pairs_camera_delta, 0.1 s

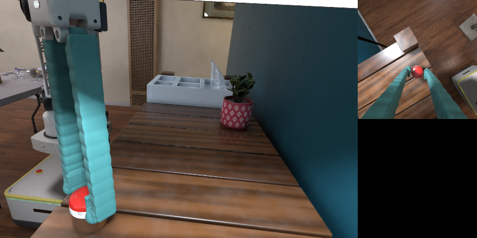R -159 126 367, -6 93 37, -73 -29 62, 65. Camera 327, 6 -93 -37

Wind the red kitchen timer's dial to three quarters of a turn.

position x=+0 y=+2 z=+1 rotation rx=-0.2 ry=+0.0 rz=+0.1 grip=-16
